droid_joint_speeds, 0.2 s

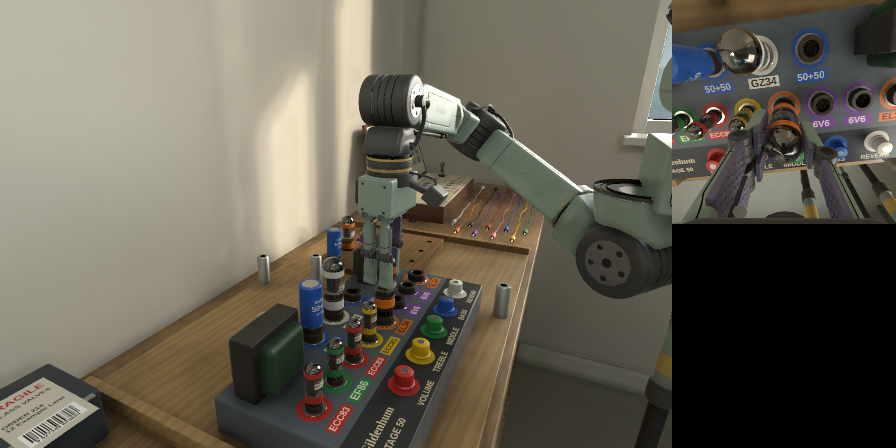R joints 37 113 -66 117 -58 99 -85, 551 181 161, 0 0 -100, -13 -99 0, 32. Torso joints 608. Base. Camera 339 727 432, 45 -83 -32, -88 -47 -1

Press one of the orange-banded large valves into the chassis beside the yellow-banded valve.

[0.00, -0.04, -0.05, 0.06, -0.05, -0.05, 0.02, 0.99, 0.000, 0.000, 0.000, 0.00]
